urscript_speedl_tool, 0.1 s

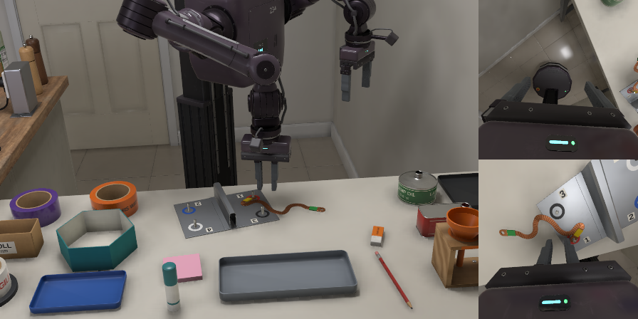R 34 673 1200, -1 100 0, -98 -1 20, 23. L 284 536 1446, 0 100 0, -58 0 -82, 110. Camera 723, -2 45 89, 100 5 0

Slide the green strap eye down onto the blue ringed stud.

speedl(in_tool([0.023, -0.079, 0.010, 0.04, -0.01, -1.37]), a=5) # right
rq_move(202) # right
speedl(in_tool([0.000, -0.001, 0.000, 0.00, 0.00, 0.00]), a=5) # left
rq_move(0) # left
